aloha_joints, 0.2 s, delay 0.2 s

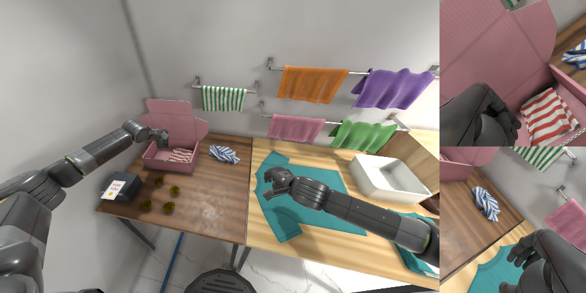R joints 53 51 -75 122 22 -63 62, 448 -138 902, 17 5 -98, 95 28 17, 32, tips 15 23 125, 21 70 125, 4 70 125, -13 71 121, -27 72 109. L joints 58 53 -61 79 55 -48 24, 606 363 908, 9 0 -100, -99 6 -9, 0, tips 21 -44 80, 18 -47 124, 6 -44 75, -10 -40 66, -23 -39 59. Torso joints 338. Base. Head 8 42. Camera 81 12 1436, 72 10 -68, 14 -99 0
[1.008, 0.926, -1.065, 1.373, 0.961, -0.839, 0.416, 0.00, 0.021, -0.044, 0.080, 0.018, -0.047, 0.124, 0.006, -0.044, 0.075, -0.010, -0.040, 0.066, -0.023, -0.039, 0.059, 0.926, 0.893, -1.309, 2.138, 0.386, -1.096, 1.091, 0.33, 0.015, 0.023, 0.125, 0.021, 0.070, 0.125, 0.004, 0.070, 0.125, -0.013, 0.071, 0.121, -0.027, 0.072, 0.109, 0.338, 0.000, 0.000, 0.000, 0.140, 0.735]

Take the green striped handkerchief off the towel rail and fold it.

[1.004, 0.958, -1.052, 1.431, 0.947, -0.835, 0.437, 0.00, 0.021, -0.045, 0.081, 0.018, -0.048, 0.125, 0.006, -0.044, 0.074, -0.010, -0.040, 0.066, -0.022, -0.039, 0.060, 0.943, 0.881, -1.290, 2.149, 0.379, -1.116, 1.096, 0.46, 0.015, 0.018, 0.125, 0.021, 0.076, 0.125, 0.004, 0.076, 0.125, -0.013, 0.076, 0.121, -0.027, 0.078, 0.109, 0.338, 0.000, 0.000, 0.000, 0.141, 0.735]
